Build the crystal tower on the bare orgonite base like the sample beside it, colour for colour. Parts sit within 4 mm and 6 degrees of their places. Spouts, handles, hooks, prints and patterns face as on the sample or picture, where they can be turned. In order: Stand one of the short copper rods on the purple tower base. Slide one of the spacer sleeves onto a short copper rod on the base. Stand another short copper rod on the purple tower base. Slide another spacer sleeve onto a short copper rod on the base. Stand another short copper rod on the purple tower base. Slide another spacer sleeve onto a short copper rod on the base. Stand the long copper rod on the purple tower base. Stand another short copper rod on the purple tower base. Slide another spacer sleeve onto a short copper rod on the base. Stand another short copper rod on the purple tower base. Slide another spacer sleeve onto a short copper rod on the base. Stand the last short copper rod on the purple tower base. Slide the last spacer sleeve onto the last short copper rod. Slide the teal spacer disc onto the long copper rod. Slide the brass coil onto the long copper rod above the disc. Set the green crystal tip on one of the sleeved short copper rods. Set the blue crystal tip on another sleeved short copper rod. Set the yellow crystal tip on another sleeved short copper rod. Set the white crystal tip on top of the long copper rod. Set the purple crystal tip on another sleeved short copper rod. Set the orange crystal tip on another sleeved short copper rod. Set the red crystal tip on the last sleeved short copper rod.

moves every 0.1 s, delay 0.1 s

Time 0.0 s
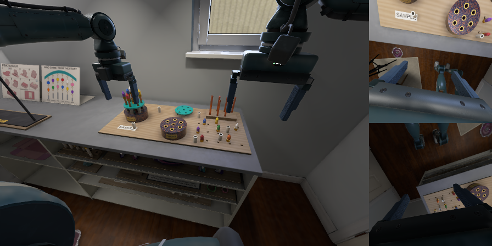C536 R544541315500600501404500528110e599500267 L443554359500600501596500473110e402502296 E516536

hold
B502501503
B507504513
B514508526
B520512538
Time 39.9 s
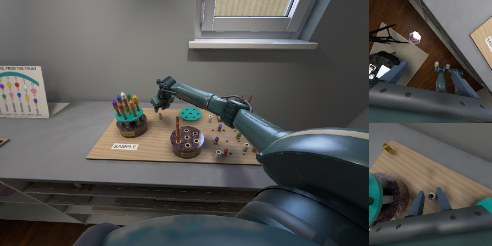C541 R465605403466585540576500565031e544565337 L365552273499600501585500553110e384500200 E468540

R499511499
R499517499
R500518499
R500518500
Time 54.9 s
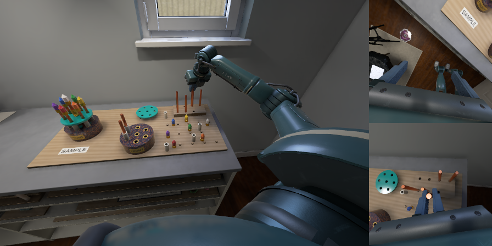C541 R510576408479585549591500541011e574555334 L365552273499600501585500553110e384500200 E468540

R453502467499489500500
R450502470499489500500
R450502472500489501500
R450502472500488501500
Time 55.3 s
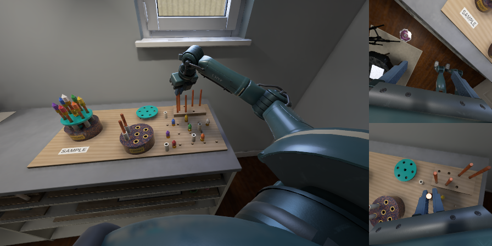C541 R491576394472585544584500554011e568557336 L365552273499600501585500553110e384500200 E468540

R450502472500488500500
R450502472500489500500
R450501471500489500500
R451501472500489501500
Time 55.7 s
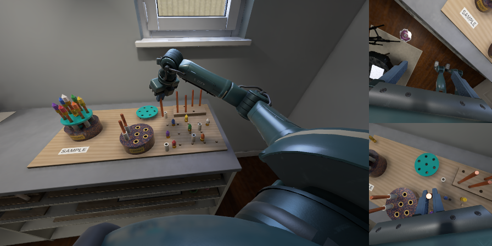C541 R470577383465585539574500568011e555558338 L365552273499600501585500553110e384500200 E468540

R452502473500489501500
R456502475500490500500
R465501479500492500500
R476500485500494501500
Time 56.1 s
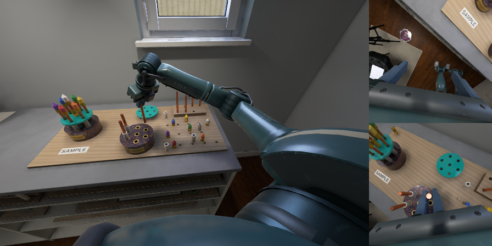C541 R450578371459585533562500578011e540559338 L365552273499600501585500553110e384500200 E468540

R488499493
hold
hold
hold
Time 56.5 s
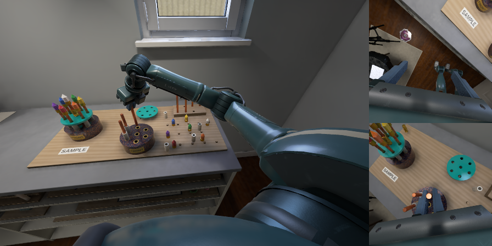C541 R443578368456585530558501581011e535558338 L365552273499600501585500553110e384500200 E468540

R500505500
R500509500
R500511500
R500510500
R500511500
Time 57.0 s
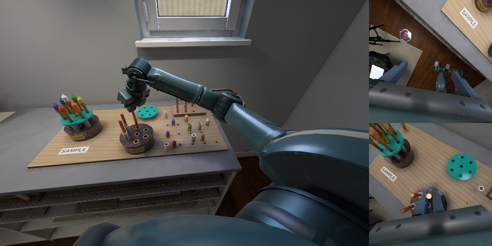C541 R443581368457585530558501581011e536560338 L365552273499600501585500553110e384500200 E468540

R501511500
R500516500
R500519500500500499500
R500522500
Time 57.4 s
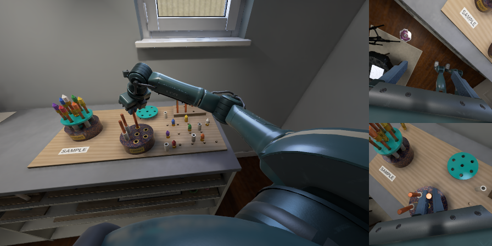C541 R443584368456584531558500581011e537562338 L365552273499600501585500553110e384500201 E468540

R500523500
R500519501
hold
hold
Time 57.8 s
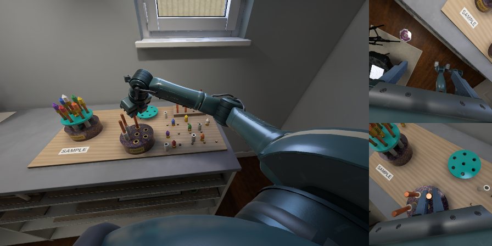C541 R443588368456584532558500582011e537564337 L365552273499600501585500553110e384500201 E468540

hold
R499513500
R499516500
R500516500
hold
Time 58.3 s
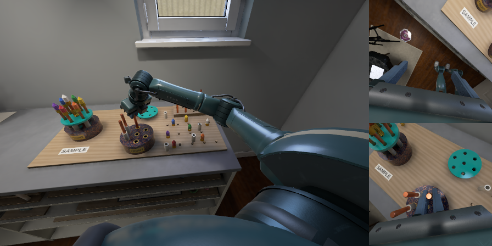C541 R443589368456584532558500581011e537564337 L365552273499600501585500553110e384500201 E468540

hold
R500507501
R500502501
R500500501
R500500500499500499520
